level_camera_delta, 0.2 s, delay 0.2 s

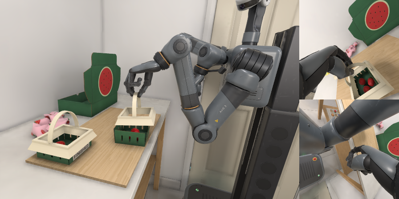R 222 191 711, 32 88 34, -89 40 -21, 0, tips 35 77 94, 30 110 120, 6 40 65, -13 37 59. L -40 134 570, -19 98 2, 97 19 -16, 8, tips 17 -35 124, 25 -61 124, 6 -59 124, -13 -41 61. Base. Camera 1141, 2 27 96, 100 -7 0

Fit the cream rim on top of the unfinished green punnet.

R500500500t500500500i500500500m500500500r500500500 L495505483500500506492t501496499i500502499m500502499r500500500 B500500500
